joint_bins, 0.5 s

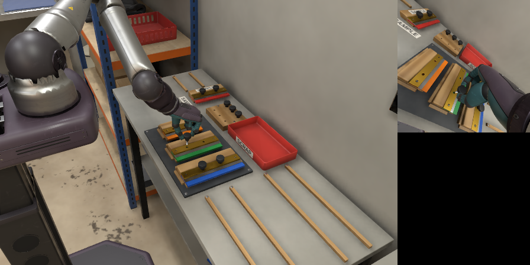R joints -53 79 -56 137 150 63 -107, 406 -7 934, 0 0 -100, 100 0 0, 10, tips 15 29 124, 15 64 125, 6 45 63, -10 42 56, -22 42 51. Torso joints 838. Base. Camera 76 -731 1552, 36 71 -61, 89 -46 0

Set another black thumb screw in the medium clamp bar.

129 135 135 125 137 129 126 0 128 128 128 128 128 128 128 128 128 128 128 128 128 128 128 128 128 128 128
